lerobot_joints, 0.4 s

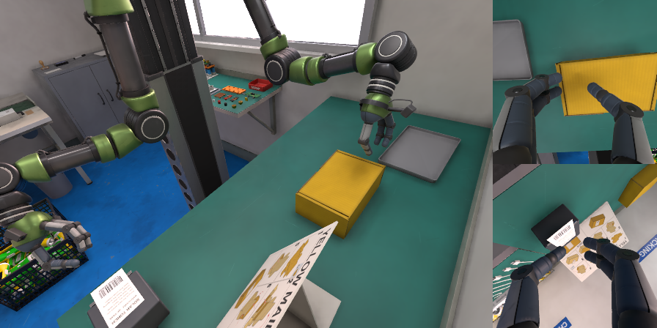R joints 96 -3 102 38 -86 -150, 220 -558 146, 78 35 -51, 2 81 59, 26, tips 0 -22 145, 12 21 146, -12 21 146. L joints -2 21 88 39 -104 88, 614 135 180, 18 2 -98, -21 -98 -5, 38, tips 0 28 145, 12 -27 147, -12 -27 147. Torso joints 721. Base. Camera 745 -477 602, -57 52 -63, 74 66 -12
{"right_j1.pos": 95.6, "right_j2.pos": -3.3, "right_j3.pos": 102.3, "right_j4.pos": 37.8, "right_j5.pos": -86.1, "right_j6.pos": -150.0, "right_grip.pos": 21, "right_thumb_x.pos": 0.0, "right_thumb_y.pos": -22.1, "right_thumb_z.pos": 145.2, "right_index_x.pos": 11.5, "right_index_y.pos": 20.9, "right_index_z.pos": 146.4, "right_middle_x.pos": -11.5, "right_middle_y.pos": 21.3, "right_middle_z.pos": 146.4, "left_j1.pos": -2.2, "left_j2.pos": 21.5, "left_j3.pos": 87.7, "left_j4.pos": 39.3, "left_j5.pos": -103.5, "left_j6.pos": 87.9, "left_grip.pos": 30, "left_thumb_x.pos": 0.0, "left_thumb_y.pos": 27.8, "left_thumb_z.pos": 145.3, "left_index_x.pos": 11.5, "left_index_y.pos": -27.1, "left_index_z.pos": 146.6, "left_middle_x.pos": -11.5, "left_middle_y.pos": -27.0, "left_middle_z.pos": 146.6, "t1.pos": 720.7, "forward.pos": 0.0, "left.pos": 0.0, "turn_left.pos": 0.0}

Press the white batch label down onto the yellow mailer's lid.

{"right_j1.pos": 95.6, "right_j2.pos": 4.1, "right_j3.pos": 81.5, "right_j4.pos": 37.9, "right_j5.pos": -92.4, "right_j6.pos": -130.6, "right_grip.pos": 21, "right_thumb_x.pos": 0.0, "right_thumb_y.pos": -22.5, "right_thumb_z.pos": 145.0, "right_index_x.pos": 11.5, "right_index_y.pos": 21.2, "right_index_z.pos": 146.5, "right_middle_x.pos": -11.5, "right_middle_y.pos": 21.3, "right_middle_z.pos": 145.9, "left_j1.pos": -2.2, "left_j2.pos": 21.5, "left_j3.pos": 87.6, "left_j4.pos": 39.2, "left_j5.pos": -103.6, "left_j6.pos": 88.0, "left_grip.pos": 30, "left_thumb_x.pos": 0.0, "left_thumb_y.pos": 27.7, "left_thumb_z.pos": 145.2, "left_index_x.pos": 11.5, "left_index_y.pos": -27.2, "left_index_z.pos": 146.6, "left_middle_x.pos": -11.5, "left_middle_y.pos": -27.1, "left_middle_z.pos": 146.5, "t1.pos": 720.7, "forward.pos": 0.0, "left.pos": 0.0, "turn_left.pos": 0.0}
